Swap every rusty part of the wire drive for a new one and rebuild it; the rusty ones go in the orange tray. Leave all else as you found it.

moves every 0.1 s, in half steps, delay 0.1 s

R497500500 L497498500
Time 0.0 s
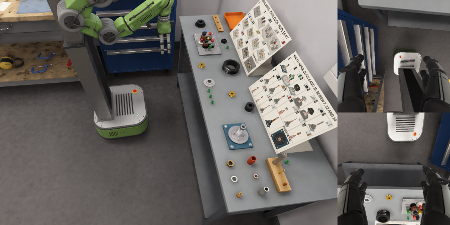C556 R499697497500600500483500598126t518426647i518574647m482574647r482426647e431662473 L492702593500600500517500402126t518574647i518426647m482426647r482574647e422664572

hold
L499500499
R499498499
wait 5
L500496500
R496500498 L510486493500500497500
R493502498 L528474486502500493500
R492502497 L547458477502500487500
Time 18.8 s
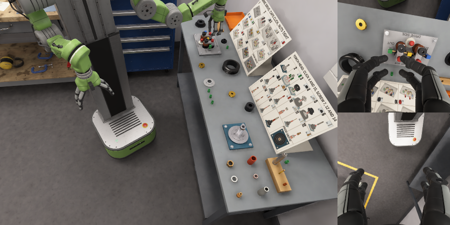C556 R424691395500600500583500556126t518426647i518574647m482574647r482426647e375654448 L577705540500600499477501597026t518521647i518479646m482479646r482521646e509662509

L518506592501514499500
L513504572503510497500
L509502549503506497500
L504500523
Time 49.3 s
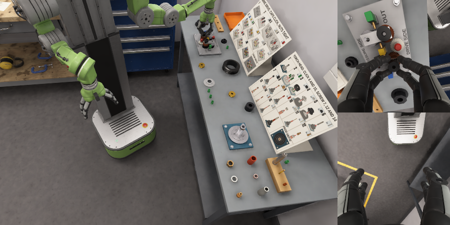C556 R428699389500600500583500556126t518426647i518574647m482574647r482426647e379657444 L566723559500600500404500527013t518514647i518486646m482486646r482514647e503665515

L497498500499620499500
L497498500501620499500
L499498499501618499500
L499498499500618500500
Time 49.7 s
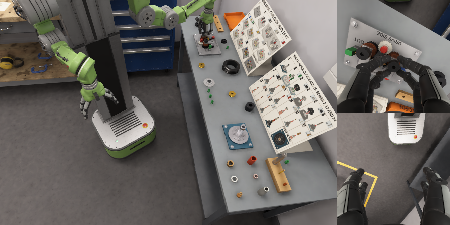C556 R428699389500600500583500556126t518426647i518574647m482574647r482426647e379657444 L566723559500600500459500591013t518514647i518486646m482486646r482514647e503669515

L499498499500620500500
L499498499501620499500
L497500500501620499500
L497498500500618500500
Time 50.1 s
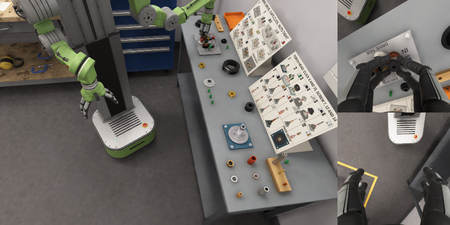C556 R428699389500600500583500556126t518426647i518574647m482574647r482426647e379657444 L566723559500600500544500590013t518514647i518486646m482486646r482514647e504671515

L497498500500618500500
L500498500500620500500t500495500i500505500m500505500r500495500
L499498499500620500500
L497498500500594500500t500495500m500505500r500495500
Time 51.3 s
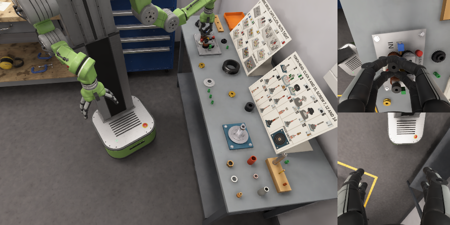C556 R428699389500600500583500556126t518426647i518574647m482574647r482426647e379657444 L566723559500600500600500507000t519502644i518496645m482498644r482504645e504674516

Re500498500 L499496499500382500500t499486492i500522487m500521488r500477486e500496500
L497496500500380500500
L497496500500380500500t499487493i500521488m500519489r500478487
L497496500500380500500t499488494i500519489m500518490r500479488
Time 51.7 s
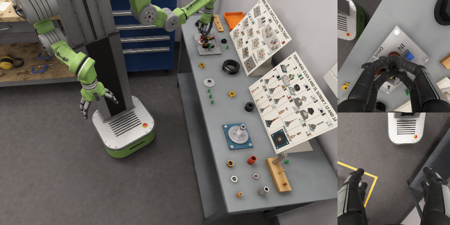C556 R428699389500600500583500556126t518426647i518574647m482574647r482426647e379656444 L566723559500600500560500580000t519502645i518497645m482498644r482504645e504673516

L497496500500380500500i500518490m500517490r500480489
L497496500499380501500t499488494m500517491r500481490
L497496500499380501500i500517491
L497496500500380500500m500517491
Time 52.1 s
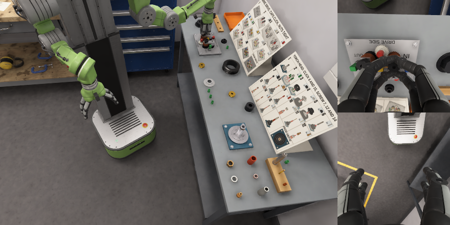C556 R428699389500600500583500556126t518426647i518574647m482574647r482426647e379656444 L566723559500600499477501597000t519503645i518497645m482498645r482504646e503670515

L497496500500380500500
L497498500500380500500e501490501
L497498500500380500500
L499498499500382500500r500483490
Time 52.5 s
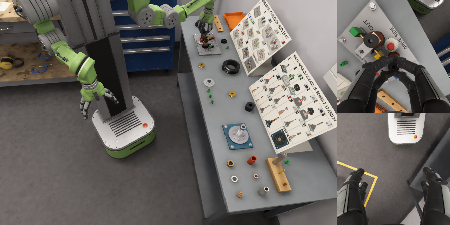C556 R428699389500600500583500556126t518426647i518574647m482574647r482426647e379656444 L566723559500600500411500545000t519503645i518497645m482497645r482503645e503667515

L499498499499380501500
L497496500499380501500e501488501
L497496500500380500500m500517491
L497498500500380500500r500483491
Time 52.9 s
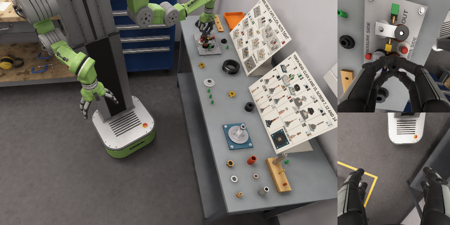C556 R428699389500600500583500556126t518426647i518574647m482574647r482426647e379656444 L566723559500600499408499460000t519503645i518497645m482497645r482503645e503664515

L497498497500380500500
L497496497500380500500
L499498499500380500500
L497498500500380500500i500517491e500488500
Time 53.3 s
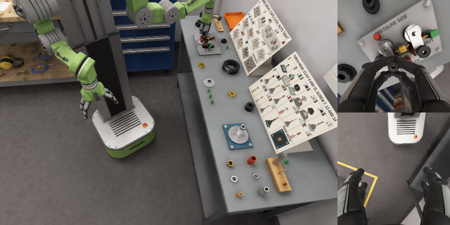C556 R428699389500600500583500556126t518426647i518574647m482574647r482426647e379656444 L566723559500600499473499404000t519503645i518497645m482496646r482502645e503661515

L497496500500382500500
L499498499500382500500t500491495i500514492m500515492r500486492
L499498499500380500500t500499498i500505496m500505496r500496496
L499498499500406500500t499508500i500493500m500494500r500507500
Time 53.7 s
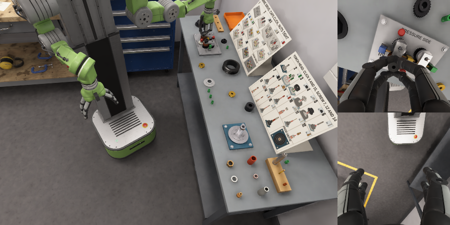C556 R428699389500600500583500556126t518426647i518574647m482574647r482426647e379656444 L566723559500600499556499417000t519503645i518497645m482496646r482503645e503658515

L497496500500452500500t499511501i500489501m500490501r500512501
L499496499500514500500t499511502i500487502m500488502r500513502e500508500
L499496499500572500500i500489502m500489502r500512502
L499498499500608500500t500502501i500496501m500496501r500504501
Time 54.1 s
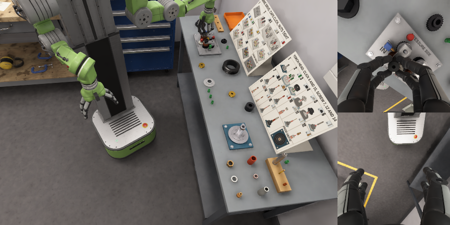C556 R428700389500600500583500556126t518426647i518574647m482574647r482426647e379657444 L566723559500600499570499429011t518514646i518487646m482487646r482513646e503656515

L499498499501618499500t500499500i500500501m500500501r500500501
L497500500501620499500t500499500m500502500r500498500
L497500500500620500500r500498500
L499498501500620500500
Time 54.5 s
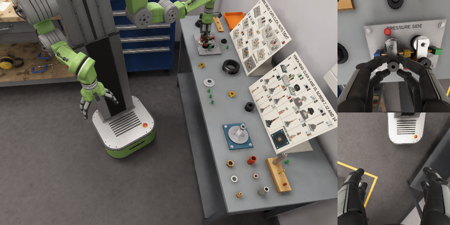C556 R428699389500600500583500556126t518426647i518574647m482574647r482426647e379657444 L566723559500600500481500402013t518514647i518485647m482485647r482515647e503660515

Re500498500 L500498500499620499500e501520501
L499498499499618499500
L497498500500618500500
L497498500500620500500
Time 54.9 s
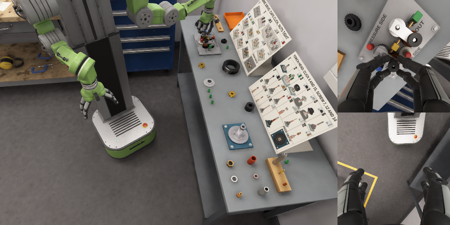C556 R428699389500600500583500556126t518426647i518574647m482574647r482426647e379657444 L566722559500600499418500443013t518514647i518486647m482486647r482514647e503663515

L499498499501620499500
L497500500501618499500
L497500500500620500500
L500498500500620500500
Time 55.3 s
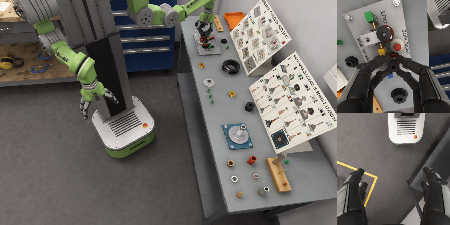C556 R428699389500600500583500556126t518426647i518574647m482574647r482426647e379657444 L566723559500600500404500526013t518514647i518486647m482486647r482514647e503666515

L500498500500618500500
L499498499500618500500
L497498500500620500500
L497498500500620500500
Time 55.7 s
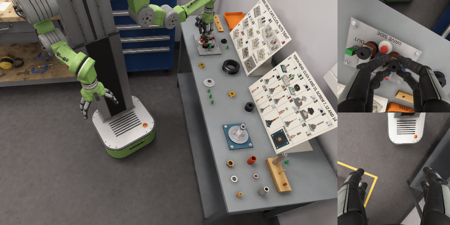C556 R428699389500600500583500556126t518426647i518574647m482574647r482426647e379657444 L566723559500600500458500591013t518514647i518486647m482486647r482514647e504668515

Re500498500 L497498500501620499500e501518501
L499498499500618497500
L499498499500620500500
L497498500500620500500
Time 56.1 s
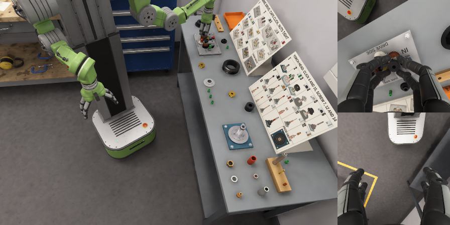C556 R428700389500600500583500556126t518426647i518574647m482574647r482426647e379656444 L566722559500600500553500585013t518514647i518486647m482486647r482514647e504672516

L499500499500620500500
L499498499501620499500t500495500i500506500m500505500r500495500
L497498500501620499500
L497498500500592500500t500495500i500506500m500505500r500495500
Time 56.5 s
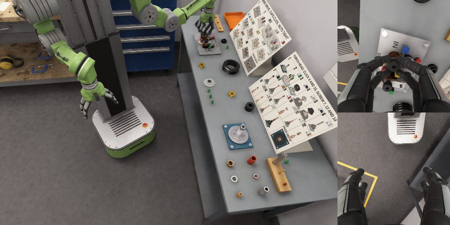C556 R428699389500600500583500556126t518426647i518574647m482574647r482426647e379656444 L566722559500600500597500524008t518512647i518488647m482488647r482512647e504673516

L500498500500546500500t500495500i500506500m500506500r500494500
Lt500495500i500505500m500506500r500495500
Lt500498499i500504498m500504498r500496498
Lt500495497i500509495m500508496r500492496
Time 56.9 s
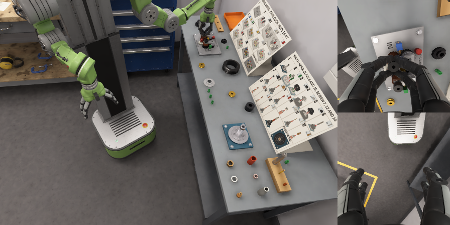C556 R428699389500600500583500556126t518426647i518574647m482574647r482426647e379656444 L566722559500600500600500492000t518507647i518493648m482493647r482507647e504674516

L497498500500474500500t500492495i500514492m500513493r500487493
L497498500500426500500t500491496i500515493
L497498500500392500500t500491496i500515493m500514493r500486493
L499496499500382500500t500492496i500513493m500513493r500487493
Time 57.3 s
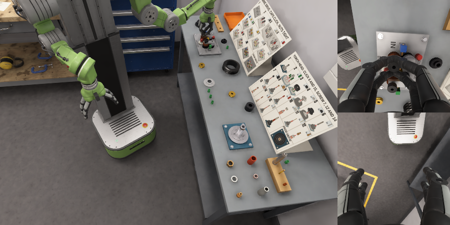C556 R428699389500600500583500556126t518426647i518574647m482574647r482426647e379656444 L566723559500600500596500527000t519504645i518498645m482496645r482503645e504673516

L499496499500382500500t500490495i500515492m500515492r500486492e499494499
L500496500500380500500m500516492r500485492
L499496501500380500500t499488494i500515492
L497496500500380500500m500517491
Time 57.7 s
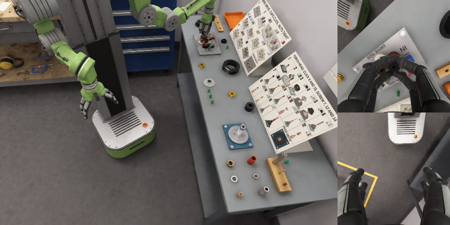C556 R428699389500600500583500556126t518426647i518574647m482574647r482426647e379657444 L566723559500600500541500591000t519505646i518498645m482496645r482503644e504672516

L497496500500380500500i500516491r500485492
L497496500500382500500
L497496500500380500500e500490500
L497496500500380500500
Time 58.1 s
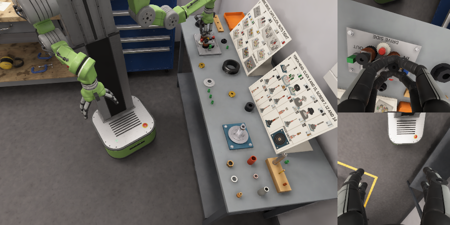C556 R428699389500600500583500556126t518426647i518574647m482574647r482426647e379657444 L566723559500600500457500590000t519505646i518498645m482496646r482502645e503669515

L497496500500380500500
L497496500500380500500
L497496500500382500500
L497496500500380500500e500490500
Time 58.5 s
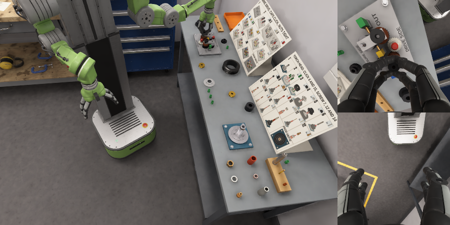C556 R428699389500600500583500556126t518426647i518574647m482574647r482426647e379657444 L566722559500600500403500524000t519505646i518498645m482495646r482502645e503666515

L497498500500380500500
L497496500500380500500
L496496498500380500500
L497498500499380499500
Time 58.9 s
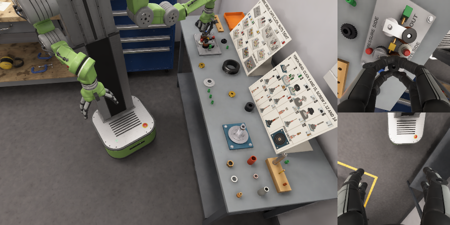C556 R428699389500600500583500556126t518426647i518574647m482574647r482426647e379657444 L566722559500600500419500441000t519505646i518498645m482495646r482502645e503663515

L497496500500382500500e500488500
L497496497500382500500
L497498497500380500500
L499496499500380500500
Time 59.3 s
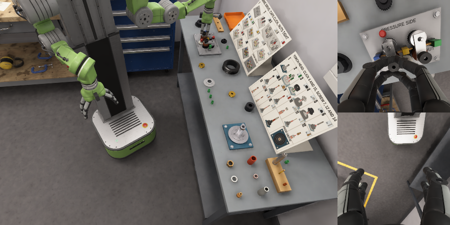C556 R428699389500600500583500556126t518426647i518574647m482574647r482426647e379656444 L566722559500600500493500400000t519505646i518498645m482495646r482502645e503660515

L497496500500380500500t500490495i500513493m500516492r500487494
L499496499500380500500t500497498i500504497m500506496r500497498e500486500
L499496499500406500500t500505500i500492501m500495500r500508501
L499498499500454500500t499508501i500488502m500491501r500512502
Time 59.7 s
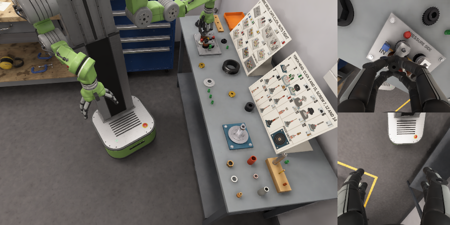C556 R428699389500600500583500556126t518426647i518574647m482574647r482426647e379656444 L566722559500600499576500435000t519506645i518498644m482495645r482502644e503656515

L499496499500514500500t499509501i500487502m500490501r500513502
L497498500500572500500i500488502m500491501r500511502
L497498500500606500500i500494501m500497501r500505501
L499498499501618499500i500499500r500501500
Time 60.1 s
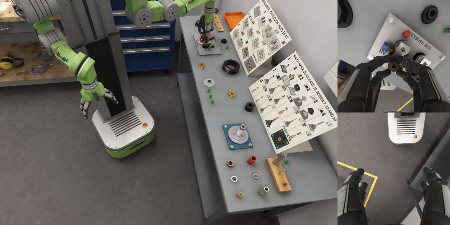C556 R428699389500600500583500556126t518426647i518574647m482574647r482426647e379656444 L566722559500600500554500416014t518514646i518485647m482485646r482515647e503657515

L499498499500620497500i500502500m500501500r500498500e499522499
L497500500499620499500r500498500
L497500500500620500500
L500498500500620500500t500499500m500501500
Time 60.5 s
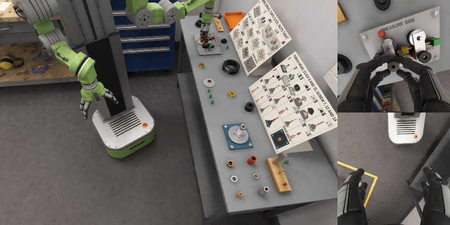C556 R428699389500600500583500556126t518426647i518574647m482574647r482426647e379657444 L566722559500600499470500405013t518515646i518486647m482485647r482514647e503661515

L499498499500620500500
L497498500500620500500
L497498500500618500500
Re500498500 L500498500499618499500e501520501
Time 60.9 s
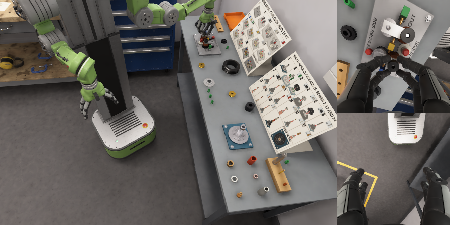C556 R428699389500600500583500556126t518426647i518574647m482574647r482426647e379657444 L566722559500600500407500462012t518514646i518486647m482486647r482514647e503663515

L499498499500620500500
L497500500501620499500
L497498500501620499500
L497498500500618500500
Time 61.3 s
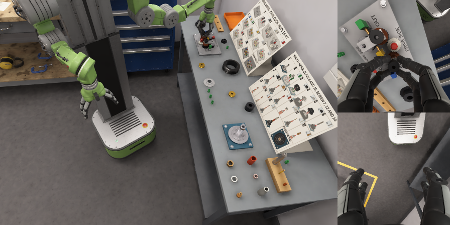C556 R428699389500600500583500556126t518426647i518574647m482574647r482426647e379657444 L566722559500600500412500547012t518514646i518486647m482486647r482514647e503667515

L499498499500618500500
L499498499500620500500
L500498500500620500500
L500498500500618500500
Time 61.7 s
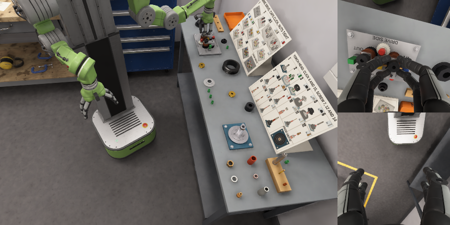C556 R428699389500600500583500556126t518426647i518574647m482574647r482426647e379657444 L566722559500600500480500598012t518514646i518486647m482486647r482514647e503669515

L497500500500620500500
L497498500499620499500
L497498500500618497500
L499498499501618499500
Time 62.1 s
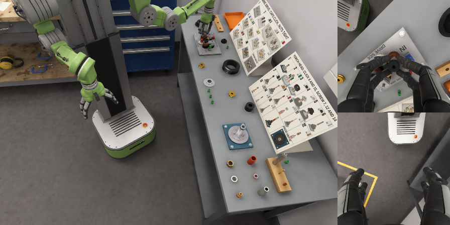C556 R428699389500600500583500556126t518426647i518574647m482574647r482426647e379657444 L566722559500600499562501578012t518514646i518486647m482486647r482514647e504671516

L499498499501620499500t500496500i500505500m500505500r500495500
L499498499500620500500
L497500500500594500500t500496501i500505500m500505500r500494500
L499498499500546500500t500496501i500506500m500505500r500494500
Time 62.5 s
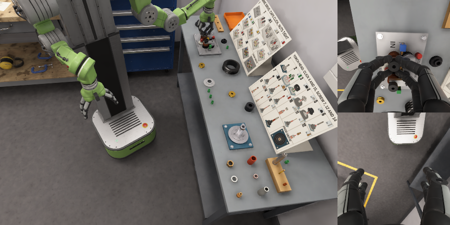C556 R428699389500600500583500556126t518426647i518574647m482574647r482426647e379657444 L566722559500600500600500504005t518510646i518490647m482490647r482510647e504673516

L497498500500512500500t500496500i500506500m500505500r500494500
Lt500498499i500502499m500502499r500498499
Lt500493497i500509496m500509496r500491496
L499498499500474500500t500490495i500514493m500514493r500486493
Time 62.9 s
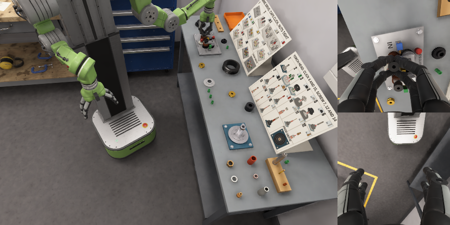C556 R428699389500600500583500556126t518426647i518574647m482574647r482426647e379657444 L566722559500600500600500492000t518508647i518493647m482493647r482507647e504674516

L499498499500426500500t500489495i500515493m500515493r500484493
L499498499500392500500t500490495i500514493m500515492r500484492e500498500
L499496499500382500500t500490496i500514493m500515493r500485493
L497496500500382500500t500489495i500515492m500517492r500484491
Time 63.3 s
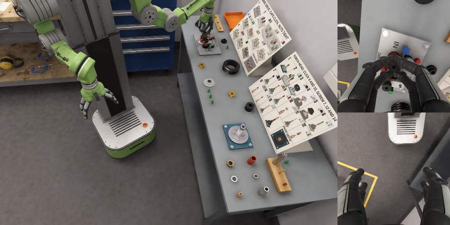C556 R428699389500600500583500556126t518426647i518574647m482574647r482426647e379657444 L566722559500600499588500547000t519504645i518498645m482496645r482503645e504673516

L497496500500380500500t500488494i500516491m500518491r500483490
L497498500500380500500t499487493i500517491r500482490
L497498500500380500500
L497498500499382501500
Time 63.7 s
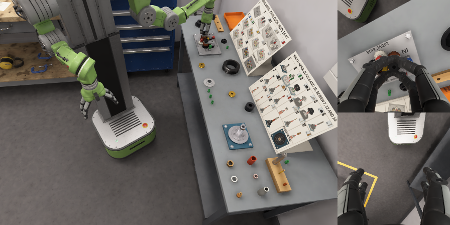C556 R428699389500600500583500556126t518426647i518574647m482574647r482426647e379657444 L566722559501600500521500598000t519505646i518497645m482496646r482503646e504671515

L497498500499380501500
L497498500500380500500e501492501
L497498500501380501500
L497498500499380501500
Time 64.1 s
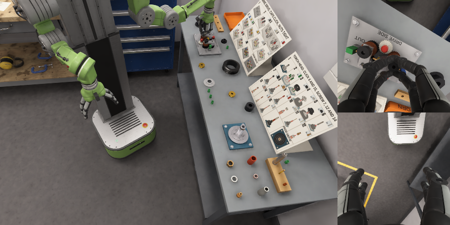C556 R428699389500600500583500556126t518426647i518574647m482574647r482426647e379657444 L566722559500600500438500578000t519505646i518497646m482495646r482502646e503668515

L499498499499380501500i500517490
L497498500500382500500
L497498500500382500500e496490498
L497498500500380500500
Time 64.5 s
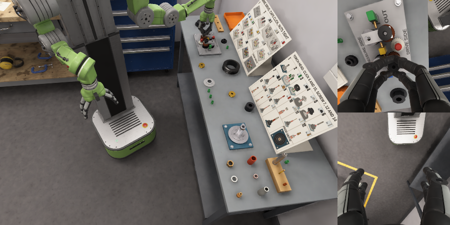C556 R428699389500600500583500556126t518426647i518574647m482574647r482426647e379657444 L566722559500600500400500503000t519505646i518497646m482495646r482502646e503665515

L499498499500380500500m500520489
L499496499500380500500
L499498499500380500500e500488500
L497498500500380500500
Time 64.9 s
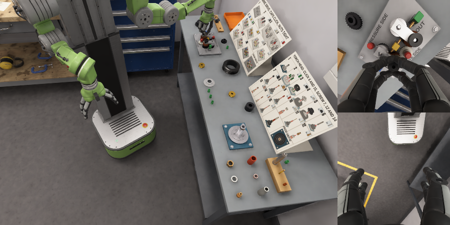C556 R428699389500600500583500556126t518426647i518574647m482574647r482426647e379657444 L566722559500600500443500418000t519505646i518497645m482495646r482502645e503662515

L497496500500380500500
L499498499500382500500
L499498499500380500500
L497496500500380500500t500489494i500515492m500517491r500486492e500488500
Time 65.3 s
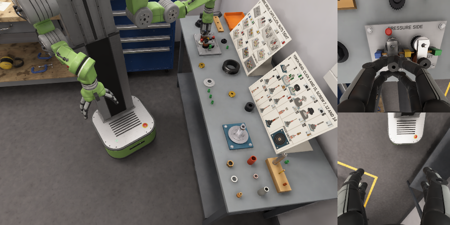C556 R428699389500600500583500556126t518426647i518574647m482574647r482426647e379657444 L566722559500600500516500401000t519505646i518497645m482495646r482502645e503659515

L497496500500380500500t500497498i500505497m500507496r500496497
L499498499500408500500t499506500i500493500m500495499r500508500
L499498499500454500500t499509500i500489501m500491500r500512501
L499496499501514499500t499509501i500488502m500490501r500513502
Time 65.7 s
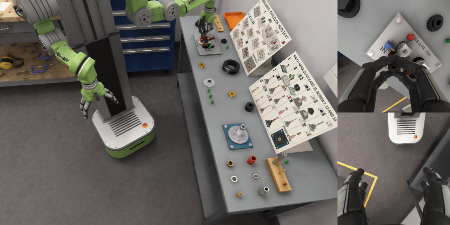C556 R428699389500600500583500556126t518426647i518574647m482574647r482426647e379657444 L566722559500600499579500438000t518509646i518494645m482492645r482506645e503656515

L497496500501572499500t500506501i500489502m500491502r500512502
L497498500500610500500t500502501i500495501m500497501r500505501
L499498499500622500500i500499500r500501500e501520501
L499498499500622500500i500501500m500501500r500498500
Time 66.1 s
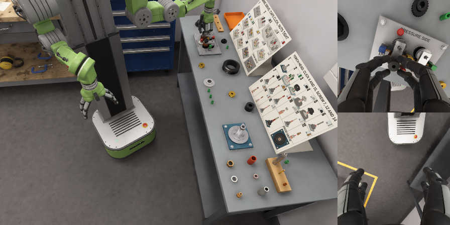C556 R428699389500600500583500556126t518426647i518574647m482574647r482426647e379657444 L566722559500600500533500406014t518515647i518485647m482485647r482516647e503657515

L497498500500622500500t500499500
L499498501499622499500
L499498499499622499500
L499498499500622500500
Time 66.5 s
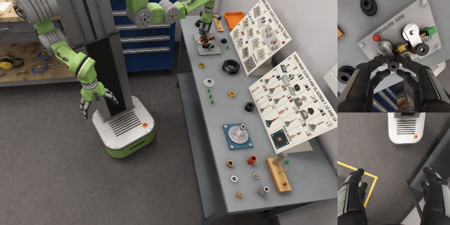C556 R428699389500600500583500556126t518426647i518574647m482574647r482426647e379657444 L566722559500600499447500415012t518514647i518486647m482486647r482514647e503661515

L497498500500622500500
Re500498500 L497498500500622500500e501520501
L499498501501622499500
L500498500500622497500
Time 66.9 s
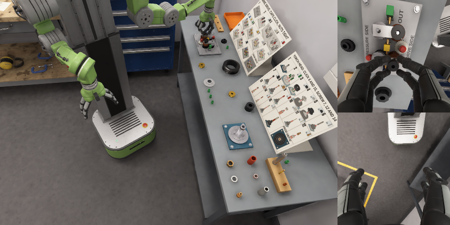C556 R428699389500600500583500556126t518426647i518574647m482574647r482426647e379657444 L566721559500600500401500489012t518514647i518486647m482486647r482514647e503664515

L499498499500622500500
L499498499500622500500
L499498499500622500500
L497498500500622500500
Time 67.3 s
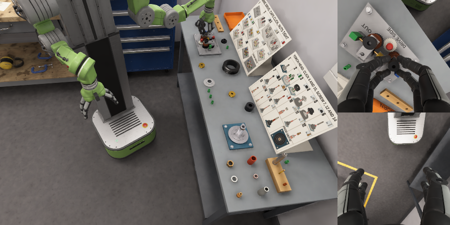C556 R428699389500600500583500556126t518426647i518574647m482574647r482426647e379657444 L566721559500600500429501571012t518514647i518486647m482486647r482514647e503667515

L497498500500620500500
L499498499500622500500
L499498499501622499500
L497498500500622497500
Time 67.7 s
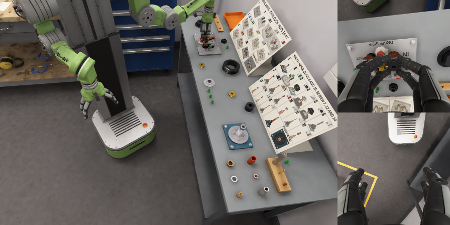C556 R428699389500600500583500556126t518426647i518574647m482574647r482426647e379657444 L566721559500600499510501599012t518514647i518486647m482486647r482514647e504669516

L497498500500622500500
L497498500500622500500t500495500i500505500m500505500r500495500
L499500499500622500500
L500498500501596499500t500494500i500505500m500505500r500495500
